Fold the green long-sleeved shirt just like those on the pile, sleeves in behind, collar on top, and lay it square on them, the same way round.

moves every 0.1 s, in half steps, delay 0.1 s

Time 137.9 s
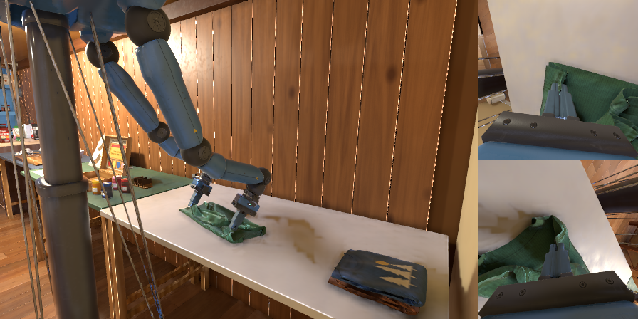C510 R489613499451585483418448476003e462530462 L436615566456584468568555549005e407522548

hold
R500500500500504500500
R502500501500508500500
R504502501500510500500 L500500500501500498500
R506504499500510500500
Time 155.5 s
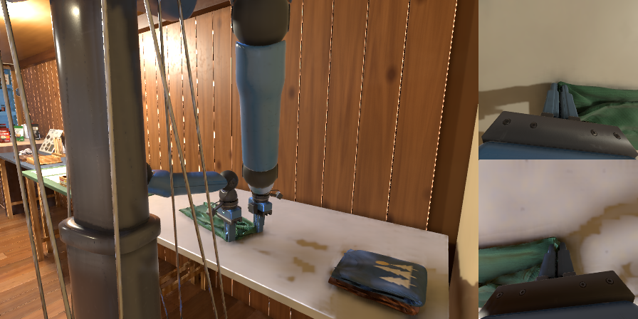C510 R515620510495600506559507420008e510539431 L488620490503600505441498581007e419546446

R498504504 L494506506
R496504505 L494506506
hold
R499504503 L497506502500500500500
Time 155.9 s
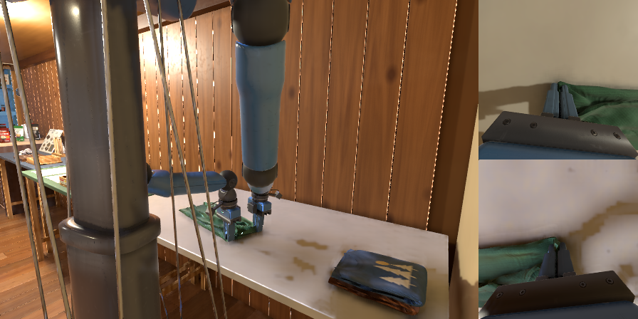C510 R514620511495600506559507420008e510539432 L487620491503600505441498581007e419546446

hold
hold
hold
R499506503
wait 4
R500504500
R500504500499502498500
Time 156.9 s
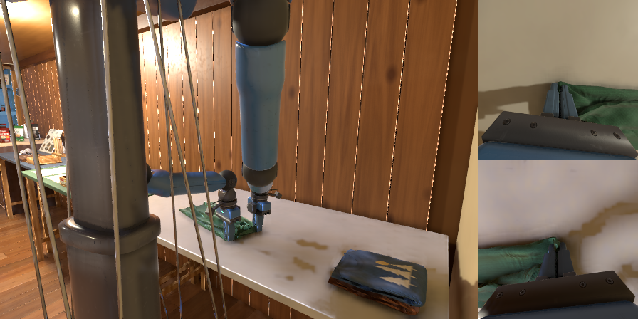C510 R514620511495600506559507420008e510538432 L487620491504600505441498581007e419546446

R500502500 L497504502498502501500
R498498501 L497500502496502500500
R498494504 L495496503493500497500
R496488505 L495488503492500495500
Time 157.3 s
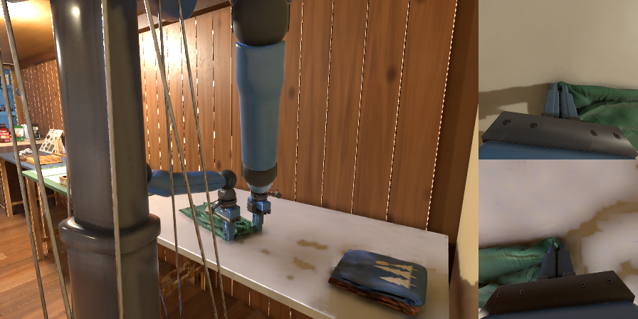C510 R514619511496600505558507419007e510539432 L486619491504600503442500581006e419546446

R496480505 L493480504492500495500
R494474506 L494474509495500496500
R494472509502500499495 L494472509495500496500
R493470511 L494470509492500495500
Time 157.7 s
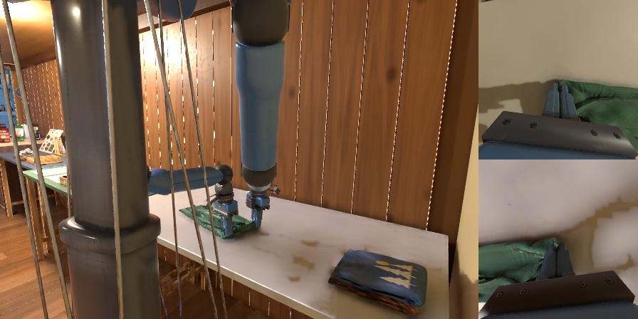C510 R513614513496600505558507419006e509539432 L485615493508600498442506581006e417546446

R493470511 L494468509492500495500
R493470511 L493470511493500497500
R492470510 L491472513493500497500
R490470511 L491472513494500494500
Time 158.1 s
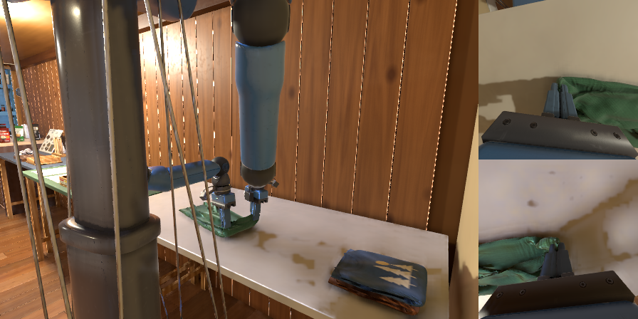C510 R511608515497600506558507419004e509538432 L483608495511599492442512580006e417546447

R489472512 L490470511494500494500
R488470515 L488468515495500496500
R487466517 L486468518493500497500
R487466520498500501500 L485468521492500495500
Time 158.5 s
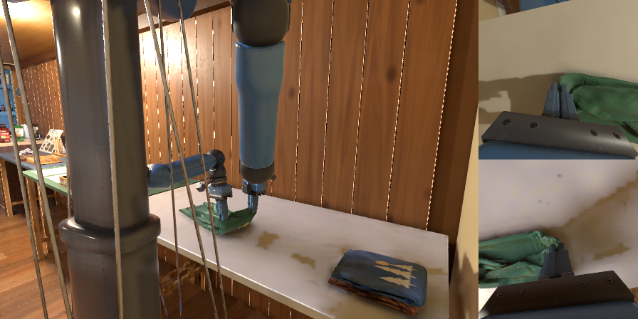C510 R509601518497600506558507419004e508537434 L481601498515598488443518580006e416546447

R485466521 L484468519492500495500
R484468519 L486468518495500496500
R486468518499500498500 L487468517495500496500
R488474515 L489472516493500497500
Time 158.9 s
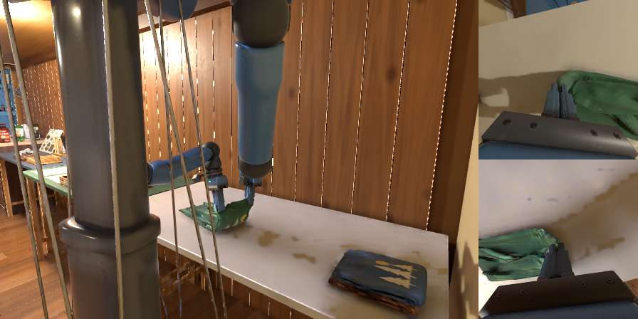C510 R506594523496600505558506419004e507535439 L478594503518597483443524579006e417546450

R490478514 L490478514493500497500
R494484509 L491486508493500497500
R494490506 L496490505495500496500
R498494504 L499494503496500498500
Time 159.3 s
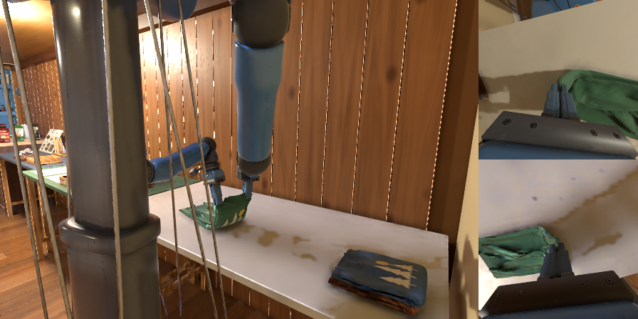C510 R504589525497600504558505419004e506533442 L475590505521595479444529577006e418545453

hold
hold
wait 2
B501503500
B505510500
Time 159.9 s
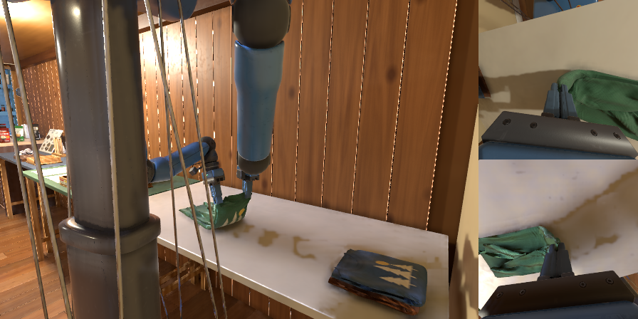C510 R504589525497600504558505419004e506533443 L476589506521595478444531577006e418545453

B511521500
B517533500
L494504509499500498500 B522542500
B526549500
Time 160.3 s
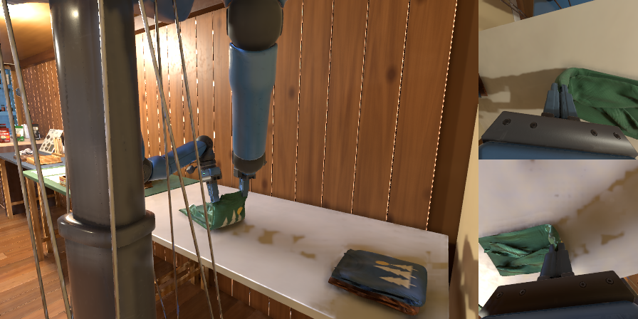C510 R499589532496600505558506419004e500533450 L471589512521595478444530577006e412545461

R494502506 B528553500
B528554500
L501498497 B527552500
B526548500
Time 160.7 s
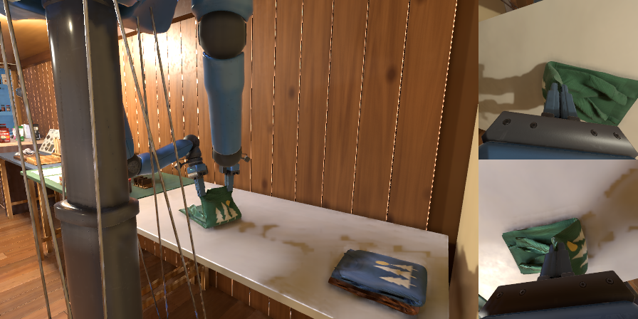C510 R481589554497600504558505419004e484533471 L454589534522595478444531577006e396545481

B522542500
B517533500
B512524500
B507512501
